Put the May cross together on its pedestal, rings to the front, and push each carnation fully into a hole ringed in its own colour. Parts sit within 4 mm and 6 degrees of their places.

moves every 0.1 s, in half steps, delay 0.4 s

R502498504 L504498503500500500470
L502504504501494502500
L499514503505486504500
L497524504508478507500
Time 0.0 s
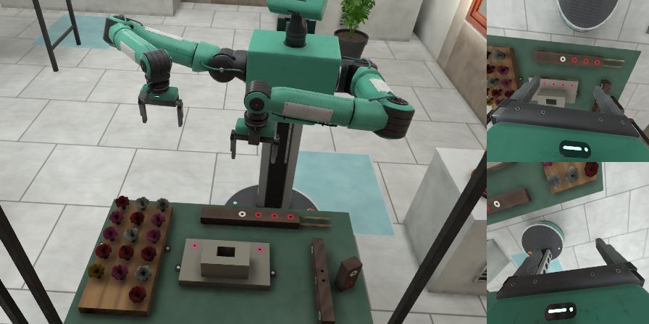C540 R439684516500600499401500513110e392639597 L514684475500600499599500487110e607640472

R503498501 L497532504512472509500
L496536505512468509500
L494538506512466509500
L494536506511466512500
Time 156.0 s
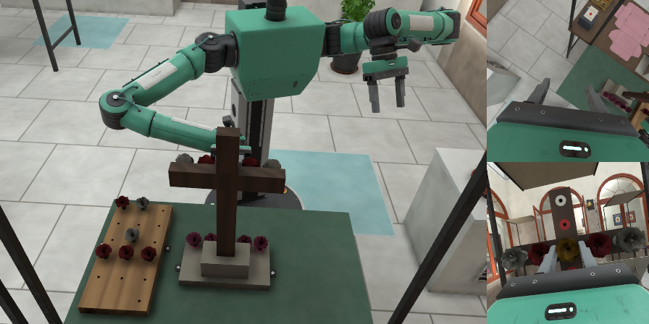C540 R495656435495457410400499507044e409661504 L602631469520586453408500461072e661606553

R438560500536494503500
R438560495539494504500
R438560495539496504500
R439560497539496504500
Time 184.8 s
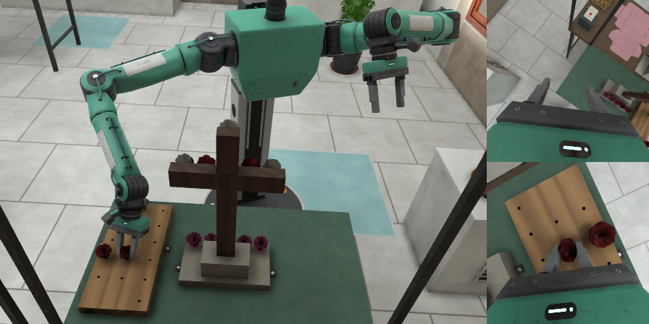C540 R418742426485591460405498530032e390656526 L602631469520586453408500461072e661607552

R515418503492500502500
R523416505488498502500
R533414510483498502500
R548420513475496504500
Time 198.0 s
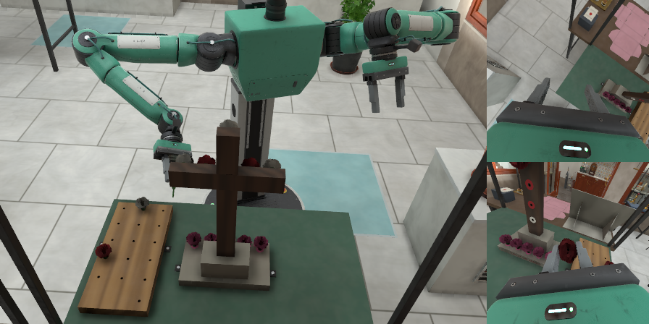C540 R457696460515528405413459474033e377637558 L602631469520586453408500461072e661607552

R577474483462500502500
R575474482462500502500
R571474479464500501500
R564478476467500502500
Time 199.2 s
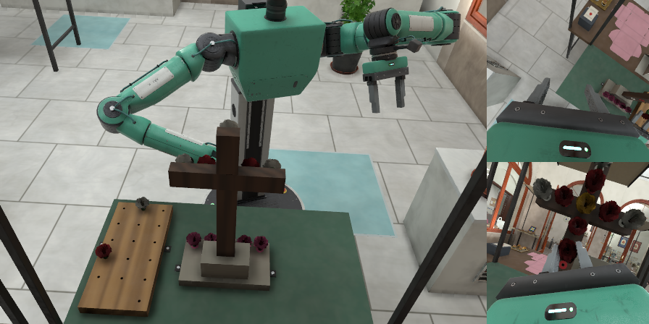C540 R496684443516462409414449506033e402675516 L602632469520586453408500461072e661607552

R501498502
hold
R501498497
R501498493
R500498488
R501498486
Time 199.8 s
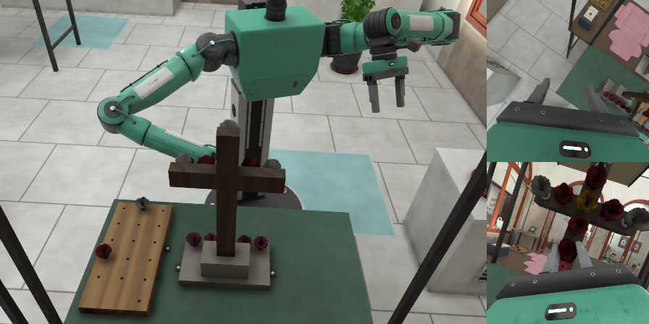C540 R496684441516463409414449506033e402674515 L602631469520586453408500461072e661607552

R500498484
R499498482
R498498480
R499498478500500500504
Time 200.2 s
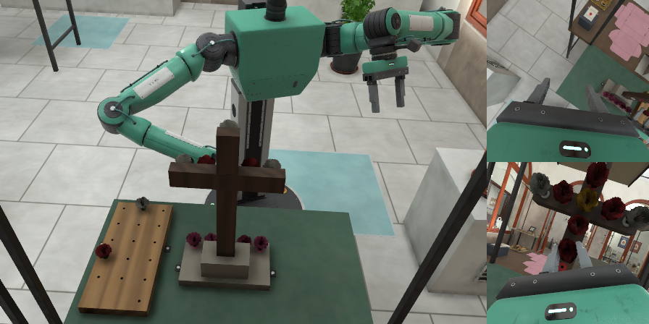C540 R496684439516463409414449506033e403674514 L602631469520586453408500461072e661607552

R498498480
hold
hold
hold
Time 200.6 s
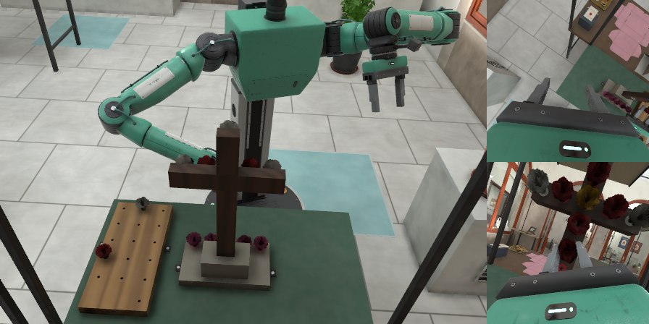C540 R496684436517462409414449505033e403675514 L602631469520586453408500461072e661607552

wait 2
R500498488
R499498482
R499498478
R499498478
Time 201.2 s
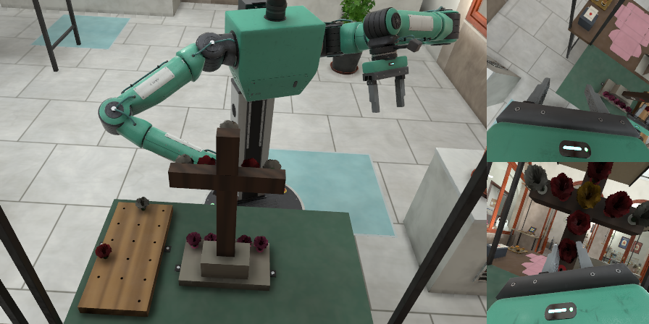C540 R496684434517462409414449505033e404675513 L602631469520586453408500461072e661607552

hold
hold
R500498491
R499498498
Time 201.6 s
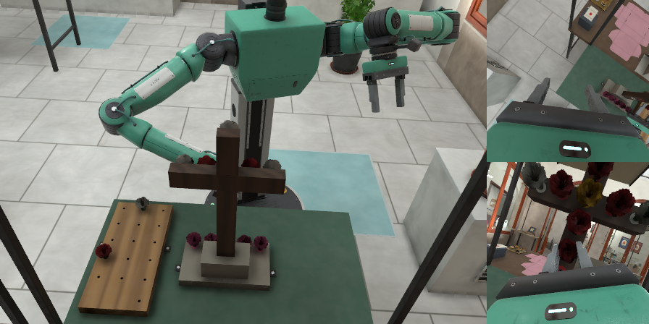C540 R496684432517462409414449505033e404675513 L602631469520586453408500461072e661607552

hold
hold
hold
hold
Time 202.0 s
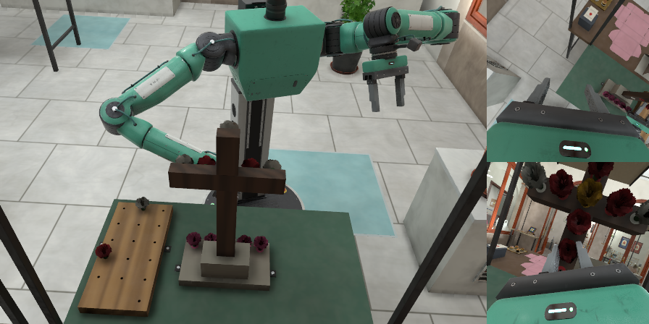C540 R496684432517462409414449505033e404675513 L602631469520586453408500461072e661607552

R501498497501500502510
hold
R500498500
hold
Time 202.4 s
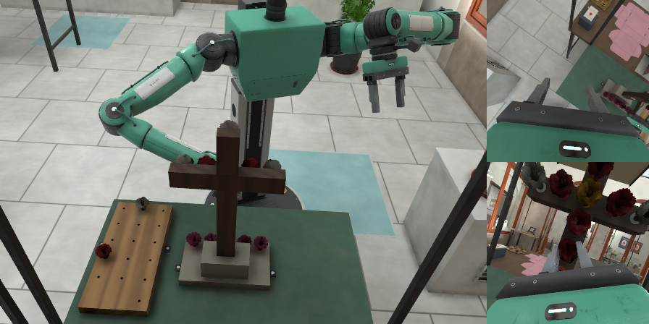C540 R496684432517462409414449506033e404675513 L602631469520586453408500461072e661607552

R500496509
R503498530e498496501
R499500553502500499500e491496509
R485502565511500499500e476484522
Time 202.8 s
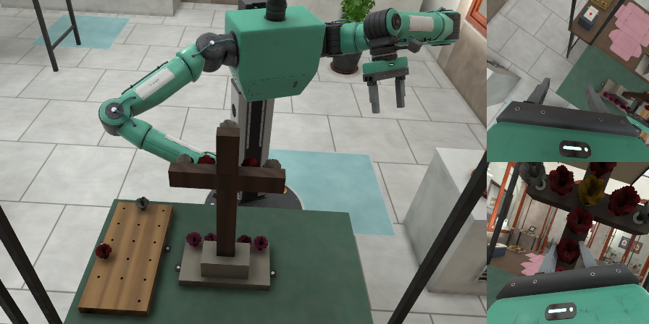C540 R496684431517463409414449505043e404675513 L602632468520586453408500461072e661607552

R465506560520500498510
R441508534527500499500
R428516505533500498500
R424516487538500498500
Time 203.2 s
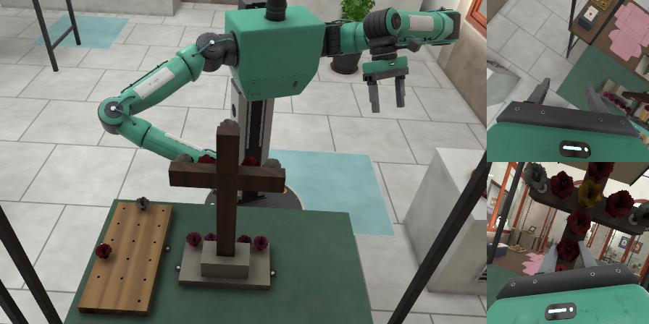C540 R496684436517463409414449505044e403674514 L602631469520586453408500461072e661606552

R423516480538500499500
R423516480538500499500
R422518483538500499500
R422522483538500498500
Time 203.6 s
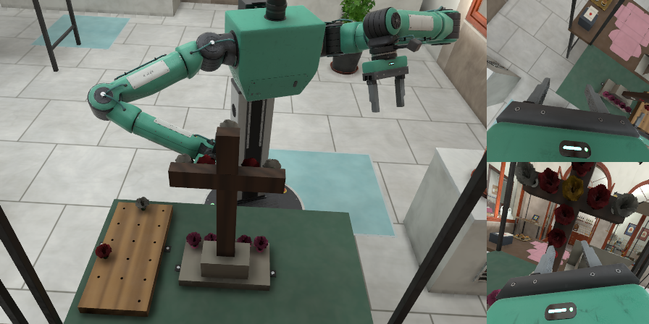C540 R485686444516480403414450496054e393665524 L602631469520586453408500461072e661606552

R422524483538502498500
R423528485538502499500
R423532485538500499500
R422534486538500498500
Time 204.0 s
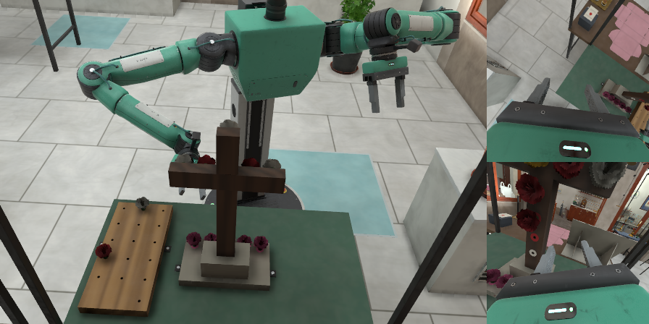C540 R468691439516508402413454482054e384653537 L602631469520586453408500461072e661606552

R423538488538500498500
R423542488538500499500
R423546488538500499500
R425548488538500498500
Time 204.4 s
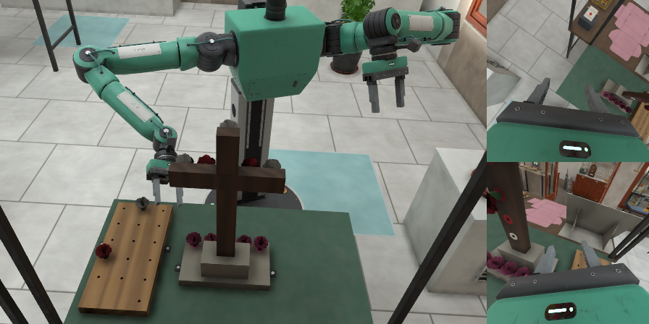C540 R451697435515534407412461471054e380646546 L602631469520586453408500461072e661606552

R425552488539500497500
R426554490539500497500
R427556492538500498500
R430556493536500499500
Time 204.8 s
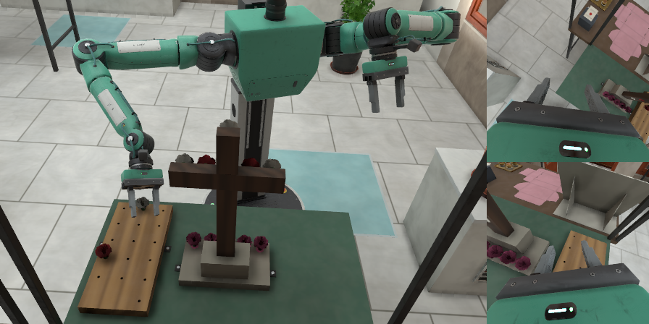C540 R435706432516558420412471462054e379642550 L602631469520586453408500461072e661607552

R434556493534500500500
R438558495531500499500
R445560496530500500500
R462558498521500500500
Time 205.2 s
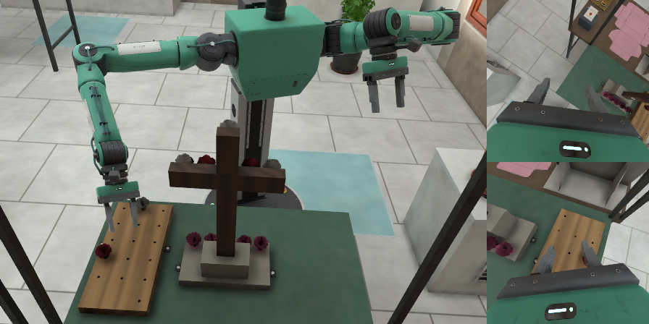C540 R418718429517577439411485456054e380644546 L602631469520586453408500461072e661607552

R479548500510500501500
R492528502
hold
R500498504500502500500
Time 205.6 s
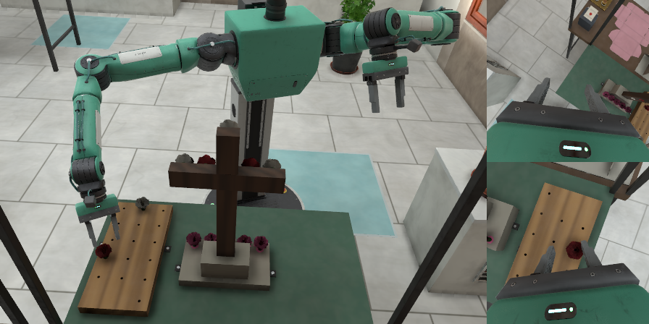C540 R405730428518589459411497454054e383652539 L602631469520586453408500461072e661607552

hold
hold
R501508502e504502491
R501518502e506506490
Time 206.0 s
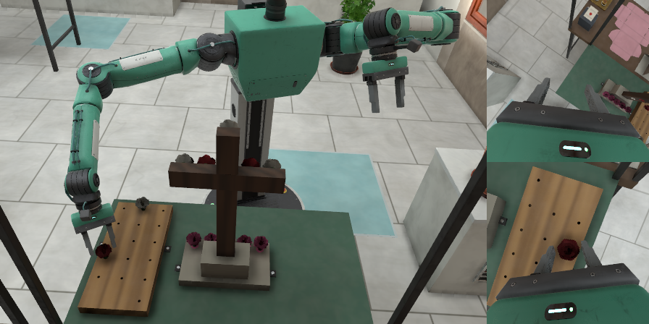C540 R403737427518591463411498454054e385655535 L602631469520586453408500461072e661607553

R503520501e507512487
R501520502e507510487
R501510502
hold
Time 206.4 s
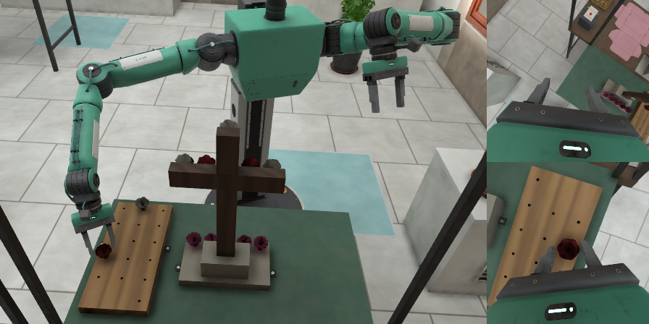C540 R402738428518591463411499454054e385655535 L602631469520586453408500461072e661606552

hold
R501498502501500502473
R501498502
hold
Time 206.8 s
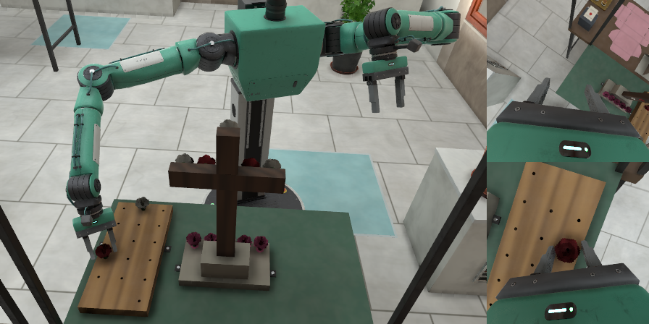C540 R402743427518591463411499454054e386656534 L602631469520586453408500461072e661606552

hold
R502492504
R502474504
R501450502
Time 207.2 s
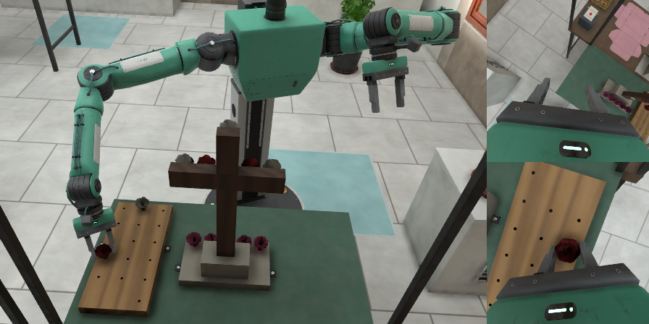C540 R402743427517591463411498454043e386656534 L602631469520586453408500461072e661606552

R501434502499500498492
R504428503
R513424502496498500500
R524420503492498502500
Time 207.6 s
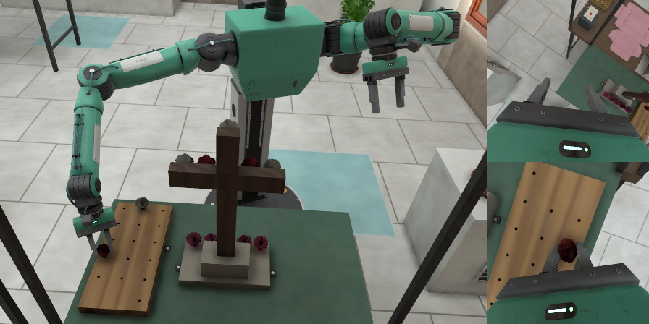C540 R403741427517591463411498454033e385655534 L602631469520586453408500461072e661606552

R539424504487500500500
R554428502481500499500
R574440503475500500500
R590454501469500501500
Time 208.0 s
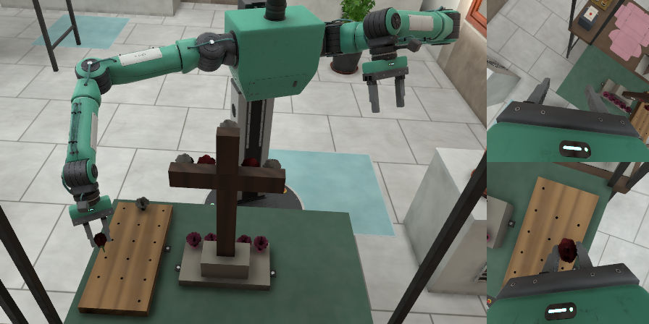C540 R403727427518591462411498454033e384651538 L602631469520586453408500461072e661606553

R601472502464500501500
R607482503462500502500
R610488506462500502500
R609488507462498501500
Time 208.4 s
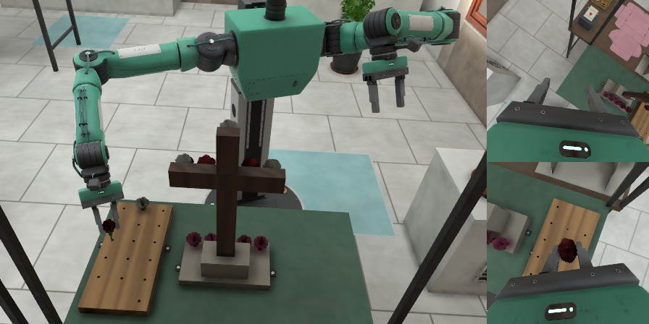C540 R414713427517585451411492455033e381647543 L602631469520586453408500461072e661606552

R602488508462498501500
R599486510460500501500
R592486514460500501500
R587484516460500501500
